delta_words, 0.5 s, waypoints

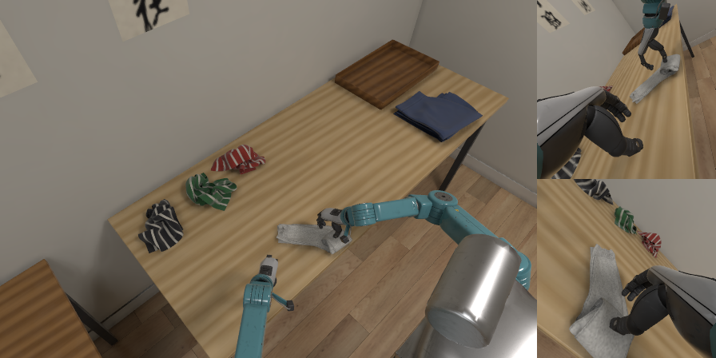R 198 1168 701, 1 100 -1, -69 2 73, 46, tips 15 16 124, 21 77 126, 4 78 126. L -11 1101 491, 3 99 17, -12 17 -98, 46, tips 15 -17 124, 21 -77 125, 4 -77 125. Base. Camera 1223, -1 78 63, 100 2 0

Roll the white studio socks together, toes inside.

R right 3 up 26 near 4 tipaway 6 ccw 3 tipleft 6 open 14t500493500i500508500m500507500 L right 0 close 1t500500500i500500500m500500500 B500500500
